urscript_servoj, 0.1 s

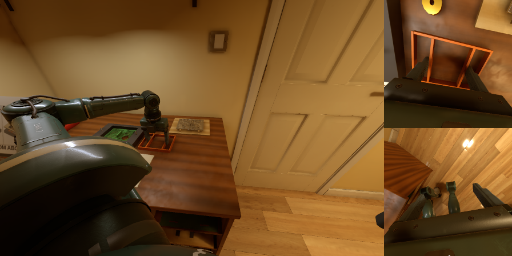R joints 111 45 -89 114 -70 98 -109, 384 -163 167, 0 0 -100, 0 -100 0, 110. L joints 78 100 -83 108 90 -85 44, 313 516 16, 0 0 -100, 59 -81 0, 81. Torso joints 247. Base. Head 45 34. Camera 92 62 414, 59 59 -56, 71 -71 0
servoj([1.9370, 0.7902, -1.5548, 1.9918, -1.2205, 1.7131, -1.9110]) # right
rq_move(0) # right
servoj([1.3554, 1.7517, -1.4458, 1.8896, 1.5786, -1.4799, 0.7725]) # left
rq_move(68) # left
set_torso([0.247])
set_base([0.000, 0.000, 0.0000])
set_head([0.7844, 0.5950])

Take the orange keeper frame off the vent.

servoj([1.9371, 0.7893, -1.5546, 1.9909, -1.2202, 1.7136, -1.9110]) # right
servoj([1.3539, 1.7558, -1.4478, 1.8978, 1.5708, -1.4710, 0.7773]) # left
rq_move(40) # left
set_base([0.000, 0.000, -0.0001])
